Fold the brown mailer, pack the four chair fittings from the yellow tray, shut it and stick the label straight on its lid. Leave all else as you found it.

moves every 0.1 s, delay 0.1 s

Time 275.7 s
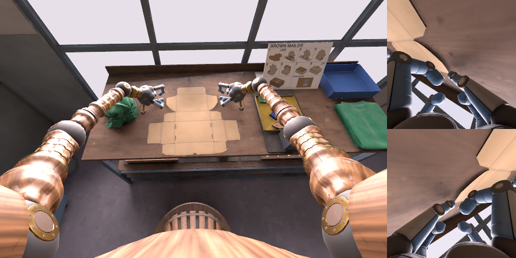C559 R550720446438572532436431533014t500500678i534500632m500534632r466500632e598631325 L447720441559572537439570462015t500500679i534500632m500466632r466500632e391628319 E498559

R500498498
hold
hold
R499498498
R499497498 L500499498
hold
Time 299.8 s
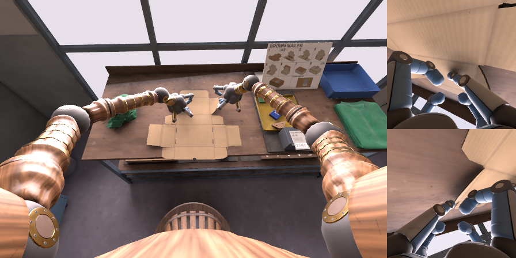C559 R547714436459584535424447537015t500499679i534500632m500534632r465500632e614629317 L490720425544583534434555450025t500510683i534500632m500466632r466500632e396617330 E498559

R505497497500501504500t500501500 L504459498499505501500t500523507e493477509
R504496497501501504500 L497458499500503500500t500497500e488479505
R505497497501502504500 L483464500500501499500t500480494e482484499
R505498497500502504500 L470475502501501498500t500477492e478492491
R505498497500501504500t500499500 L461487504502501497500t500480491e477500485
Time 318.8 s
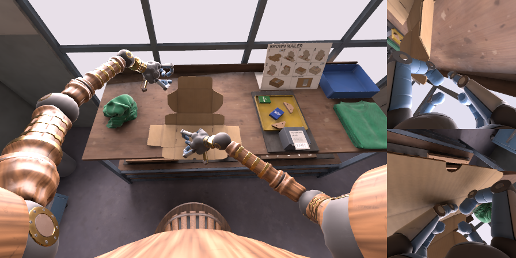C559 R493725362441573535437432537007t500507674i534500632m500534632r465500632e609662266 L465682445566572522432570478015t500500679i534500632m500466632r466500632e390608332 E498559

R506486491500506500500t500456517 L502489476500490501500
R506483485500510500500t500461514 L502490479500492501500
R506484480499514499500t500466510
R506488479498516499500t500477506e497504478 L503495489499495500500e491493496
R505493480498517499500t500487503e499501486 L504491477499489501500
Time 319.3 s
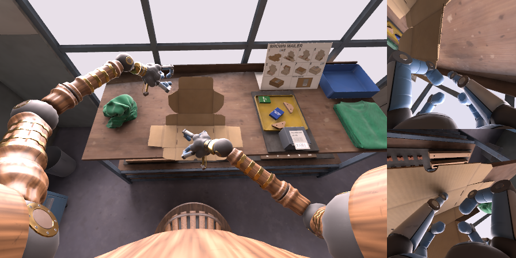C559 R495715355449573546447432550045t500469690i534500632m500534632r465500632e610663254 L466678437562573530435569468015t500500679i534500632m500466632r466500632e376606324 E498559

R504497479498517499500t500495501e499501489 L506488471499486502500e473486485
R504497478497517499500t500501500e497502492 L509488472499485501500e482497486
R504497478497517498500t500506499e496502495 L514490478499484500500e492503490
R504496480498517498500t500518495e496501501 L518493483499484500500
R504496480498517499500t500523493e499499512 L521495488500484500500
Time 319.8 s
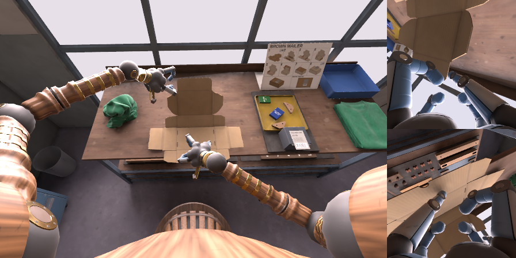C559 R498713344467576557464435567041t500474689i534500632m500534632r465500632e610663250 L471673425549574546446567449015t500500679i534500632m500466632r466500632e367603317 E498559

R504497479498518499500t500520493e501498522 L524497493500484500500
R504497479498518498500t500517493e498498527 L529500500500484500500
R505497480498517498500e493500525 L533505507500485500500
R504500480497517498500t500506497e489503521 L526508511500489501500
R504505480497518498500e485504518 L512511512500495501500
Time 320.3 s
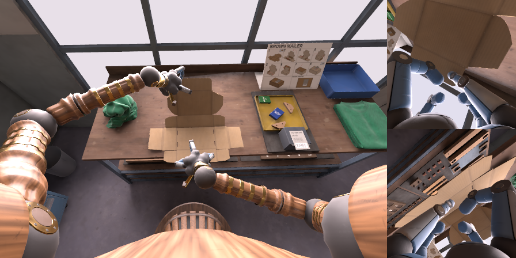C559 R501713333488579560486438578015t500499679i534500632m500534632r465500632e609663262 L485674427535575557461566436015t500500679i534500632m500466632r466500632e379614322 E498559

R503516485499514499500e487503514 L502510512
R501529492499508499500e493501512 L499511510
R501527497e496500509 L500510510501500500500
R501512499 L501510511
R501502499500500500500 L501510511
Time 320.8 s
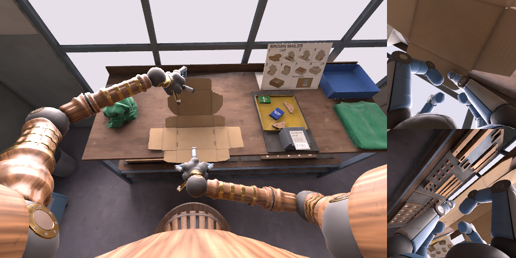C559 R502723329498580560497440580015t500500679i534500632m500534632r465500632e606663267 L485680433534574557462567436015t500500679i534500632m500466632r466500632e383615324 E498559

L500510511
L500510511
L500510511
L500507508
hold
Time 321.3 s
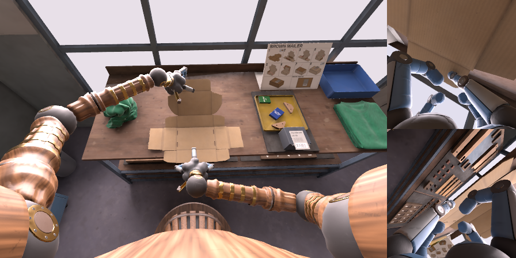C559 R502723329498580560497440580015t500500679i534500632m500534632r465500632e606663267 L485686440534575557462567436015t500500679i534500632m500466632r466500632e388616327 E498559

R500499503e500499506
R500499509e500496515
R500500513e500496515
R501500515
R501500515
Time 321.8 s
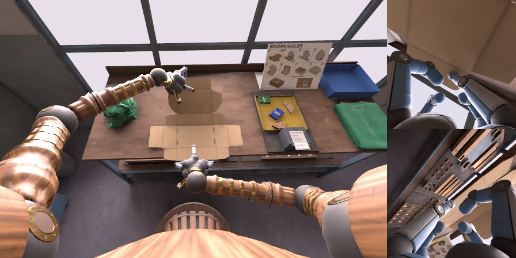C559 R502723335498580560497440580015t500500679i534500632m500534632r465500632e605662272 L485686440534574558462567436015t500500679i534500632m500466632r466500632e389616326 E498559

R500499514
R500499511
hold
hold
hold
